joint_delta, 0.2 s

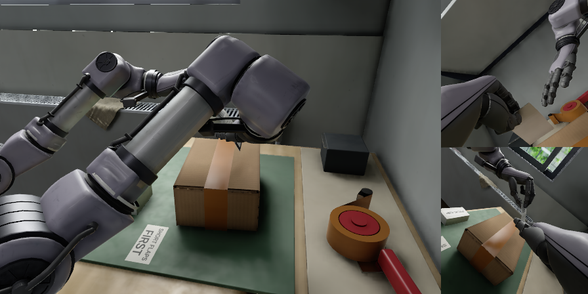R joints 59 -2 67 36 -96 -44, 695 -134 900, 7 12 -99, 51 85 14, 29, tips 56 104 75, 30 143 97, 5 153 102, -20 145 97, -44 122 85. L joints 45 -10 83 42 -55 -38, 745 36 967, 58 -49 -65, -49 44 -76, 0, tips 15 -39 123, 21 -50 125, 5 -50 125, -12 -43 56, -28 -40 51. Torso joints 286. Base. Camera 394 -514 1182, 50 75 -44, 83 -55 0

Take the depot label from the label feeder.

R503499495500503499500t500500500i500500500m500500500r500499501l500500500 L503502496502501499500t501494498i500505498m500503499r500500500l500500500 B489487510
